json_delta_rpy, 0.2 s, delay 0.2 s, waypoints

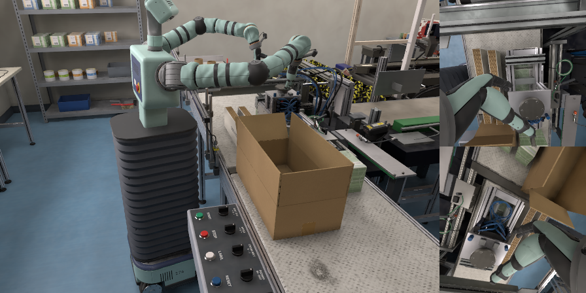R 596 -200 373, 39 79 -47, -41 -31 -86, 81, tips 13 -10 103, 18 89 104, 3 90 105. L 609 16 376, 49 -73 -47, 27 -39 88, 81, tips 13 10 103, 18 -89 104, 3 -90 105. Base. Camera -284 -1454 780, 34 82 -46, 92 -38 0

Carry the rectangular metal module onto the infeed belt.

{"right": {"position": {"x": 12.4, "y": 9.9, "z": 1.5}, "rotation": {"roll": -1.6, "pitch": -4.4, "yaw": 7.8}, "thumb": {"thumb_x": -0.1, "thumb_y": 0.1, "thumb_z": 0.0}, "index": {"index_x": 0.1, "index_y": 0.0, "index_z": 0.0}, "middle": {"middle_x": 0.0, "middle_y": -0.1, "middle_z": 0.4}}, "left": {"position": {"x": 0.1, "y": 0.3, "z": -0.2}, "thumb": {"thumb_x": 0.0, "thumb_y": -0.1, "thumb_z": 0.0}}, "base": {"forward": 0.0, "left": 0.2, "turn_left": 0.0}}
